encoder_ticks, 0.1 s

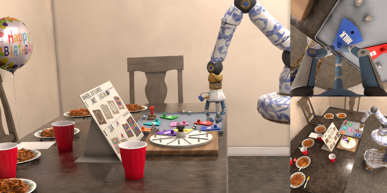R joints -17 36 -20 127 33 22 48, 418 -6 811, 0 0 -100, 20 -98 0, 24, tips 0 -20 146, 17 10 146, -17 10 146. Torso joints 538. Base. Camera 403 2193 1292, 16 -97 -16, -99 -15 -5
1856,2456,1816,3493,2421,2301,2593,24,0,-20,146,17,10,146,-17,10,146,538,0,0,2048

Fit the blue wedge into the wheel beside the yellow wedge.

1859,2461,1820,3489,2423,2298,2592,24,0,-19,146,17,10,146,-17,10,146,538,0,0,2048
